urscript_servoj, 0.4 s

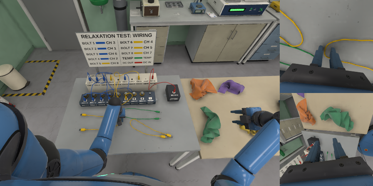R joints 31 14 112 26 -106 -131, 527 -376 1125, 47 21 -86, -80 -31 -51, 40. L joints 7 6 81 0 -87 12, 467 261 869, 0 0 -100, -32 95 0, 24. Torso joints 838. Base. Head 15 54. Camera 102 18 1755, 57 15 -81, 25 -97 0
servoj([0.5451, 0.2419, 1.9630, 0.4572, -1.8499, -2.2907]) # right
rq_move(147) # right
servoj([0.1173, 0.1039, 1.4168, 0.0025, -1.5210, 0.2122]) # left
rq_move(189) # left
set_torso([0.838])
set_base([0.000, 0.000, 0.0000])
set_head([0.2542, 0.9361])

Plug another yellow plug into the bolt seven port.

servoj([0.1209, 0.0918, 1.6701, 0.0026, -1.7596, 0.2006]) # left
rq_move(157) # left
set_base([0.000, 0.000, -0.0003])
